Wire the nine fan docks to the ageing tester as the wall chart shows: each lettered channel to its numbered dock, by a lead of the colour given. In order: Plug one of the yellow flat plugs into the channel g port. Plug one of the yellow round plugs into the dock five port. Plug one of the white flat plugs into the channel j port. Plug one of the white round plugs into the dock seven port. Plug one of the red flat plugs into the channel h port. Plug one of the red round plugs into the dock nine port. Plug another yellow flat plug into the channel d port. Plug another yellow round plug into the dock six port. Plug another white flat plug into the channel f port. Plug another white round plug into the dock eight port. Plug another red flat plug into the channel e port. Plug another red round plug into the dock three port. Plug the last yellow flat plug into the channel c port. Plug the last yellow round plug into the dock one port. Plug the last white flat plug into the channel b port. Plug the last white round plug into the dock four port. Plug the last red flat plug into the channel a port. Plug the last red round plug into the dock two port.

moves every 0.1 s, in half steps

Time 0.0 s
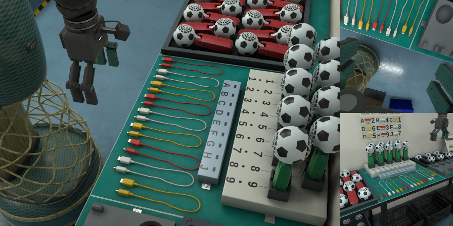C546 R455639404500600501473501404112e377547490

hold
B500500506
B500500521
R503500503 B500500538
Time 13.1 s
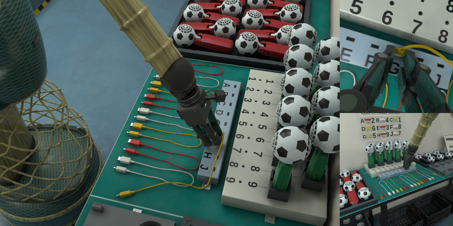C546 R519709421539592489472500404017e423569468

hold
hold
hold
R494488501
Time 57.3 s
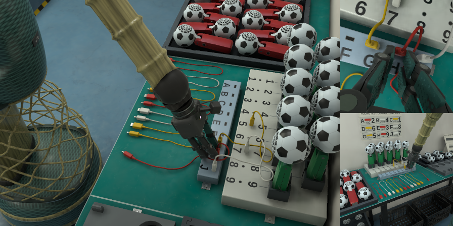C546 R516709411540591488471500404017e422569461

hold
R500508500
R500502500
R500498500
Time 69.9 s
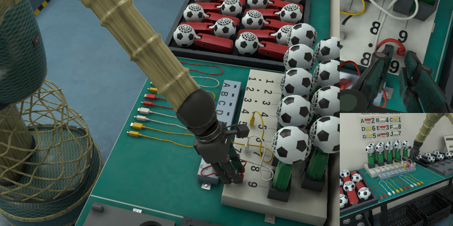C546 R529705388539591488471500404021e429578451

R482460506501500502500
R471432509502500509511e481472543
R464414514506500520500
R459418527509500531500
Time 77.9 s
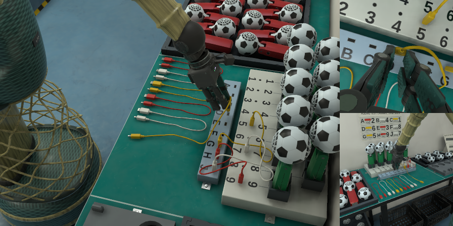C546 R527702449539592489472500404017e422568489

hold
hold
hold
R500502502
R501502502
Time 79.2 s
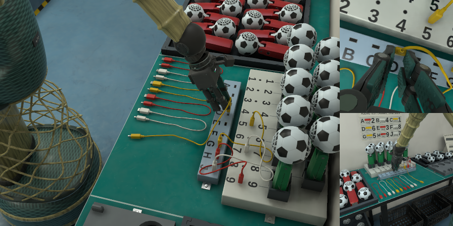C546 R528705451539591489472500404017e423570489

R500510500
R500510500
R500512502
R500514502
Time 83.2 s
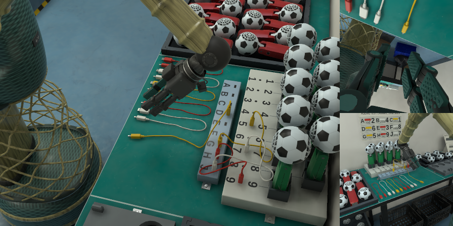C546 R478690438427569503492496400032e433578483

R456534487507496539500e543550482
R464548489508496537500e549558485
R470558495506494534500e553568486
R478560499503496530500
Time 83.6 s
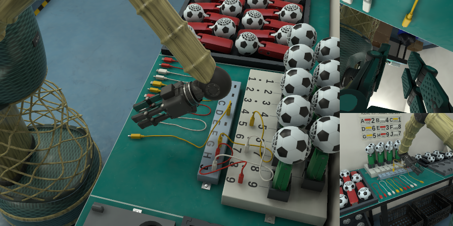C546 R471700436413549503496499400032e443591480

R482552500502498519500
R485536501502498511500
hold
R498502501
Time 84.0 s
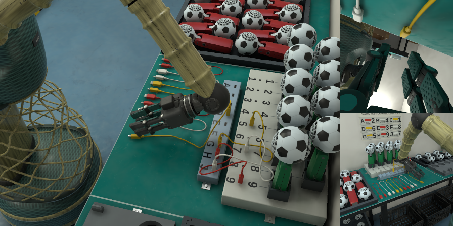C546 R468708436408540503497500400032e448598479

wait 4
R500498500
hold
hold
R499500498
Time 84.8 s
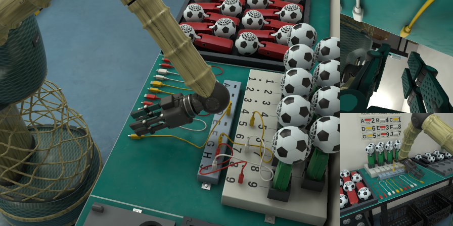C546 R468708436409540503497500400032e448598479

hold
R500502500500500500487
R500522500500504500500
R498540500500506500500
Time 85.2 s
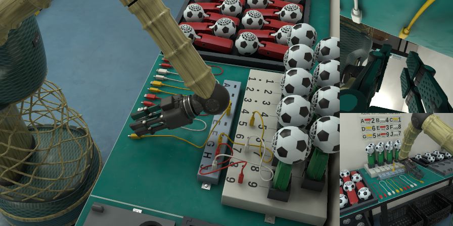C546 R468708436409541503497500400027e448599478

R499542498500504500500
R500532500
R498516501
hold
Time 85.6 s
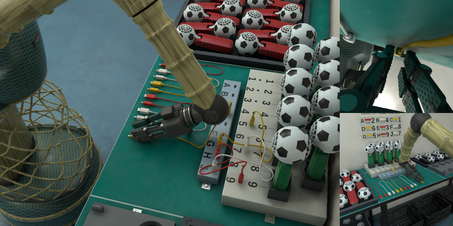C546 R467716436409540505494500400019e451604476

R498502500500500498491
R498502500500500500481
hold
hold
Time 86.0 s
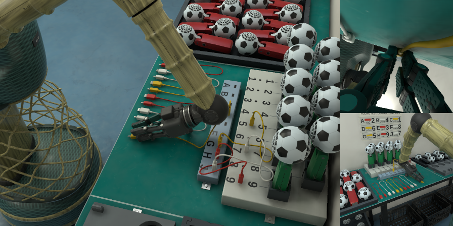C546 R467716435409540505494500400011e451604476

hold
hold
R504474501499502496500
R510446500498502491500
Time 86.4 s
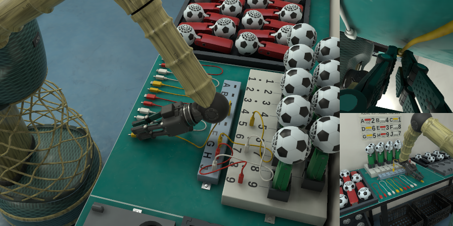C546 R468713435410542506493500400011e450602476

R510420500498502483500
R510410500495502476500e446420520
R515404499495504470500e437414524
R521406499493504468500
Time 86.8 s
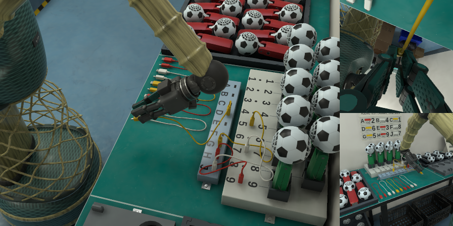C546 R471696435418557506491498400011e439585479

R534418494493504468500
R546434490493504468500
R557454487494504466500
R563472486494504464500
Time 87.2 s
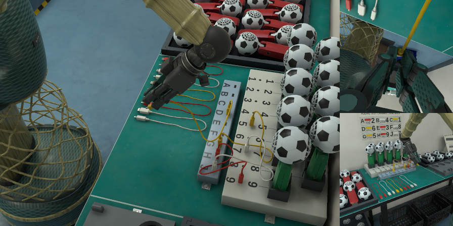C546 R481681433435576505488496401011e428574481

R563484486494504464500
R563492486492504463500
R562496488492504463500
R562496488492504463500
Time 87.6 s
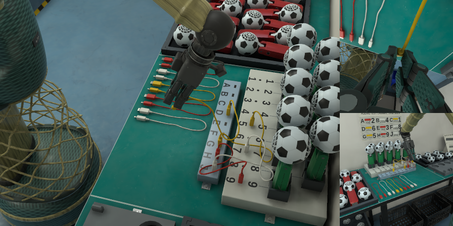C546 R497678430461592502483495402011e424570479

R562496488494504464500e487488503
R561498488494502464500
R562500488492502463500
R564500491492504463500
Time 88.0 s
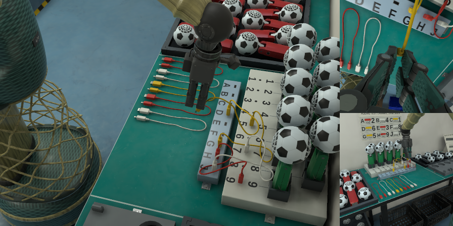C546 R509678428484599499479496402011e422568479

R566502489492504463500
R567504487492504463500
R569506486492504463500
R571510488494504464500
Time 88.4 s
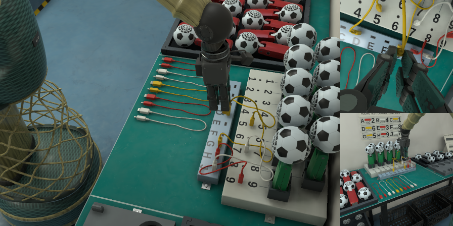C546 R526679424513599494474497403011e421567477

R569530488494504464500
R563552486494504464500
R543566492493502470500
R524570495495502478500
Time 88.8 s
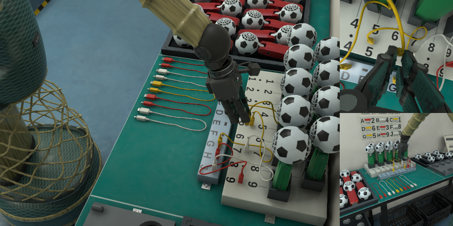C546 R537688422533594490472499404011e424570473

R513562499497500487500
R506552499
R502532500
hold
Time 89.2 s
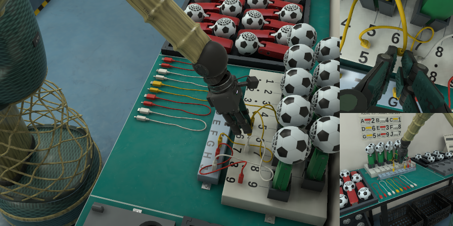C546 R539699421539591488472500404011e428574469

hold
hold
hold
R501502502
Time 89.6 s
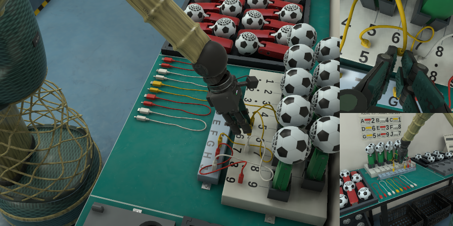C546 R539699422539591488472500404011e428574469

hold
hold
hold
R501506506
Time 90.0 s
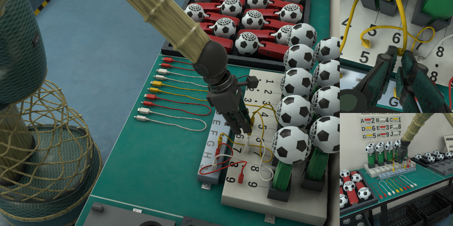C546 R539699422539591488472500404011e428574469

R503512513
R503512511e508508510
R501510504e507506506
R498510500e504504499
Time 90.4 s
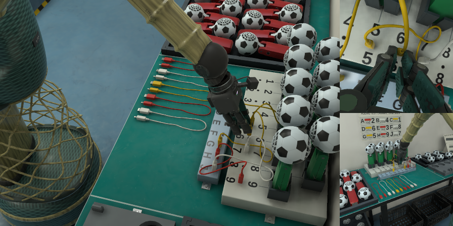C546 R539702424539591488472500404011e429575470

R498510500e503504497
R500510500e505504497
R501512502e504506499
R501516502e507508498
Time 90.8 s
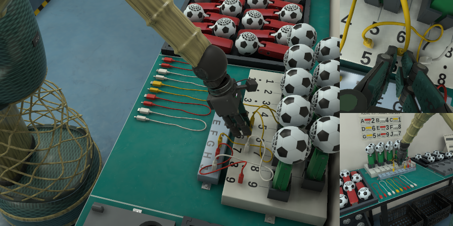C546 R539704424539591488472500404011e430576470

R501518502e507508498
R501520502502500500500e508508494
R501524502
R502524500
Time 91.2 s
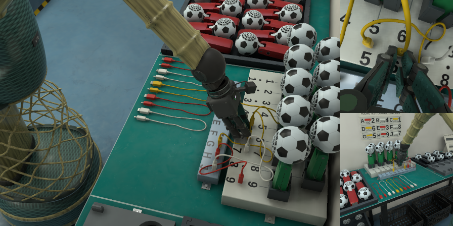C546 R539705424540591488471500404011e431577469

hold
R500508502
R500502502
R500498502
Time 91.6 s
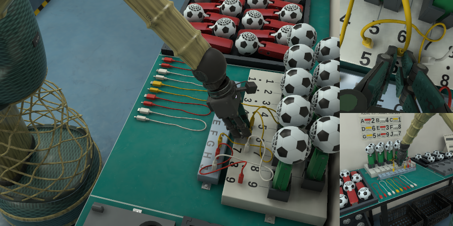C546 R539705424540591488471500404011e431577470

R500496502
R498496500
hold
hold
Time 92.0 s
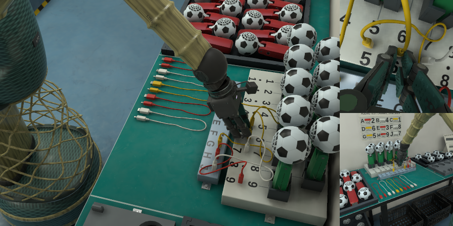C546 R539705424539591489472500404011e431577469

R498496500500500500510
hold
hold
hold
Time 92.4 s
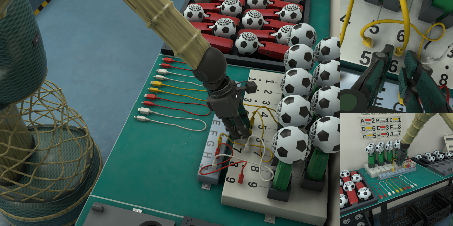C546 R539705423539591489472500404021e430576469

R495486503500500502500
R484460506
R471434511502500509511
R464416514507500522500
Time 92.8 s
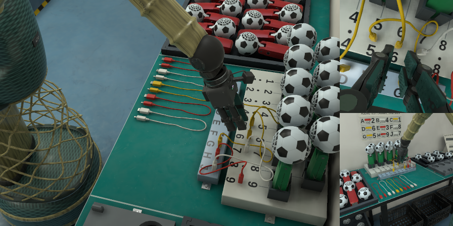C546 R534694425534593490472500404021e426572472

R458418521509500531500
R446436528510500535500
R438458535512500538500
R436480536512502538500
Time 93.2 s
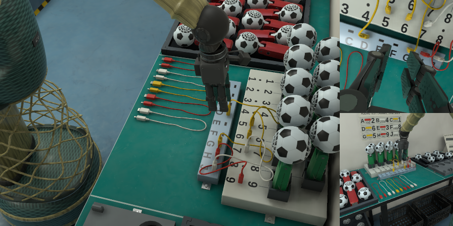C546 R524682430513599496472500404029e421567479

R437496538512500538500e507506522
R439500541511500540500
R441500539511500540500
R444502538512500538500
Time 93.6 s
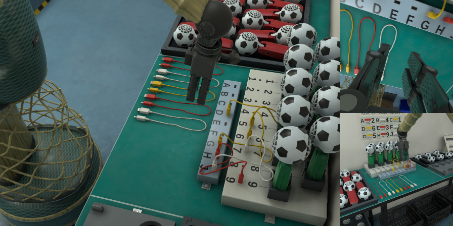C546 R509682439482598505471500404032e422568483

R446504538512500538500
R447504541512500538500
R447506539513500538500
R446506536513500538500
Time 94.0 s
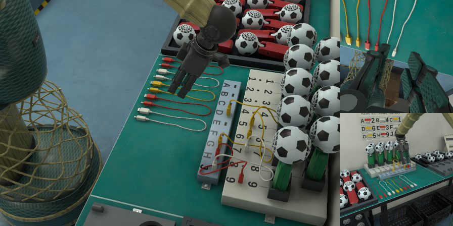C546 R497682448456589513471500404032e425571483

R446506536512500538500
R444506538512500538500
R444512538512500538500e523524506
R444520536512500538500
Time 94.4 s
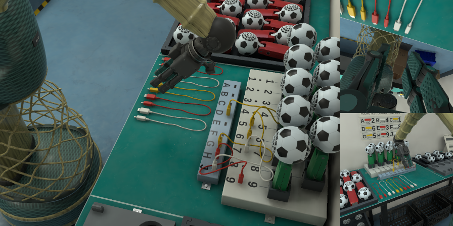C546 R485684455434573519472500404032e429575484

R449538533512500538500
R457558527513500538500
R467572519512500538500
R479576509509500533500
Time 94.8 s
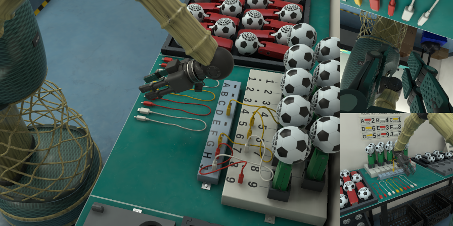C546 R476697460417550524472500404032e439585482

R484570506507500524500
R485558505505502515500e535550492
R489538503504500507500
R495516503501500502500
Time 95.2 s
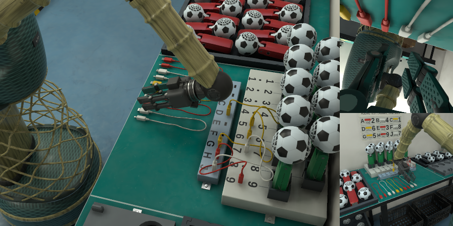C546 R473708461412540526472500404032e447597480

hold
hold
hold
hold
R500498500
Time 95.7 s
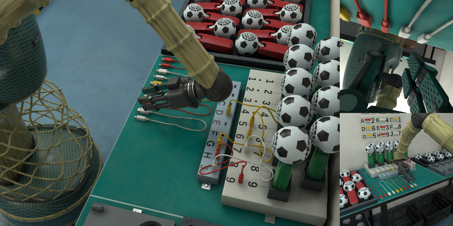C546 R473708461412540526471500404032e447597480

hold
R500498500
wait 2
R498522500500500500492
R498542500
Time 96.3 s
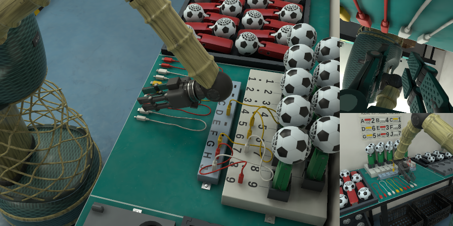C546 R473708461413541526471500404032e448598479

R498544500
R498532500
R498516501
hold
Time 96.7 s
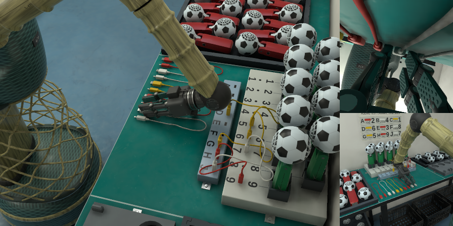C546 R473716461412540526471500404024e450602478

hold
R501502502500500500490
R501502502500500498490
R500502502500500498490
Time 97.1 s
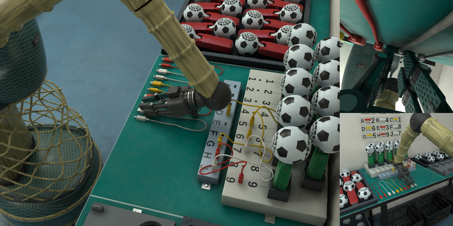C546 R473716461412540526471500404018e450602478

R500502502500500500491
R500502502500500500491
R500502502500500498491
R498502500
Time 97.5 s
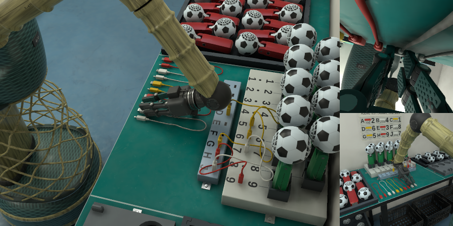C546 R473716461412540526471500404017e450602478

R500502502
hold
hold
R506476499497500495500
R514448495497500489500e474456514
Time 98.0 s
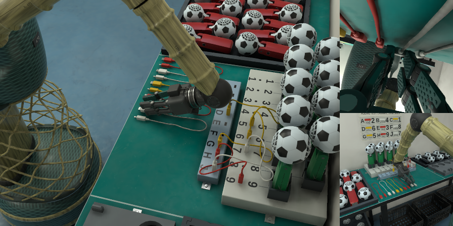C546 R474713461413543526471500404017e449601478

R518426492493500478500
R521420491491500469500
R526428486490500465500
R531440481490500465500
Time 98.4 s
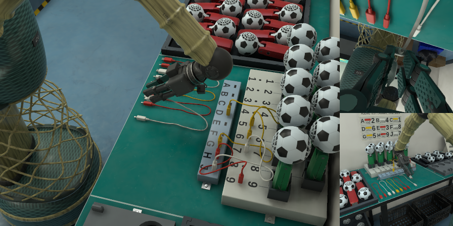C546 R479699458424561523471500404017e438585482

R537454476490500467500
R537468474488500466500
R538480472488500464500e466466514
R536486472488498464500e468470513
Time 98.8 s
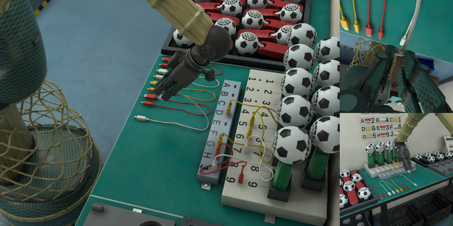C546 R488691452445582517471500404017e430576484

R536490472488498464500e469470509
R534494471488500462500e470470507
R532496471490500463500e470472507
R533496473490500465500e470474505
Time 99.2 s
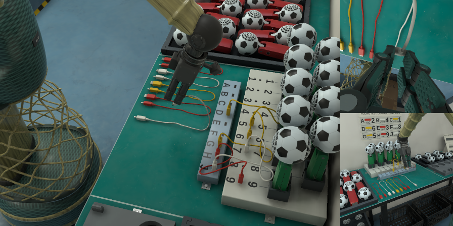C546 R496689445469595510472501404017e423569485

R533498473488500464500
R535500473488500462500
R534500471488500462500
R536500470488500464500
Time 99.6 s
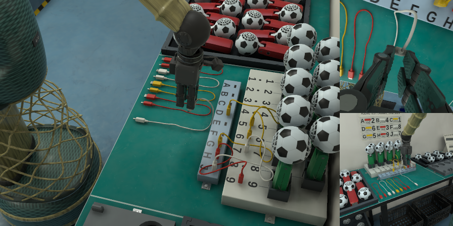C546 R504689439496600501471500404017e417564485

R540502472488500464500
R541504473488500464500
R545506474488500462500
R549512475490500463500
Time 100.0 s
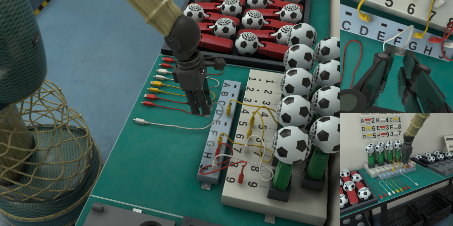C546 R512690434520598494471500404017e414562482

R544534478490500467500
R537552482491500471500
R527556490496500483500
R515546495
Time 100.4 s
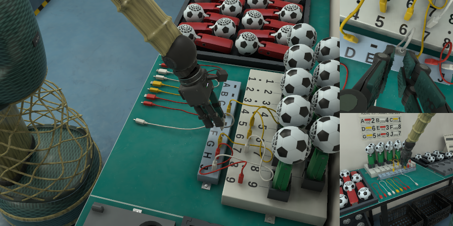C546 R521699430539592489471500404017e417564473

R506528499
hold
R498500501
hold
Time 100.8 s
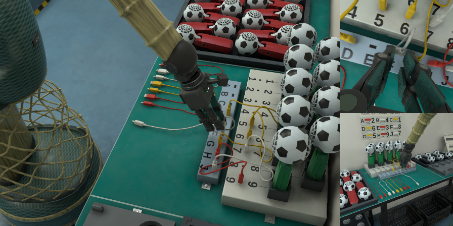C546 R521703429539591489471500404017e419566471

hold
R501500502
hold
R501502506
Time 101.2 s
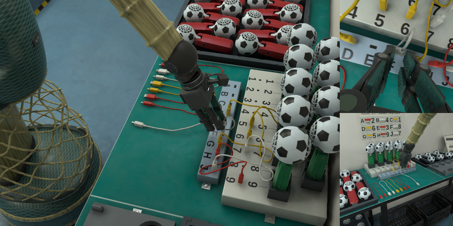C546 R522703430539591489471500404017e419566471

R502510511
R503512511
R501512504
R500510500
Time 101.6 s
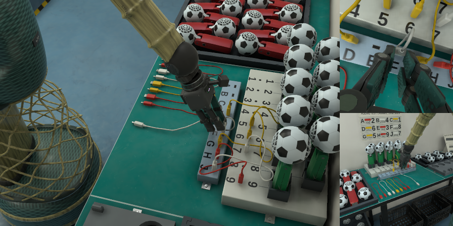C546 R522705431539592489471500404017e421567472

R500510500
R501510502
R500510502
R500512502
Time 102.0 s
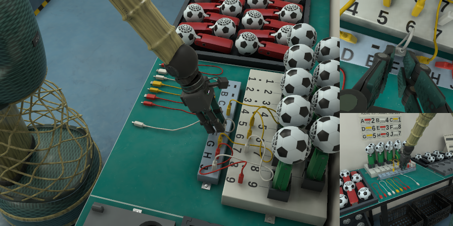C546 R522707431539591488471500404017e422568471

R500518502
R501522502
R501522502
R501524502
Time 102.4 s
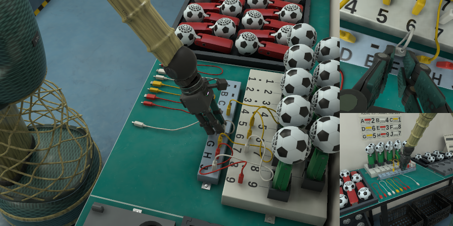C546 R522709431540591488471500404017e422568471

hold
R501512502
R501506502
R501500502
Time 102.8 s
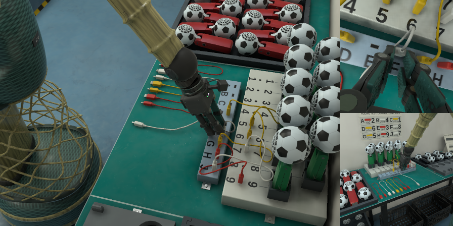C546 R522709431539591488471500404017e423569471

R499496504
R499496504
hold
R500496502
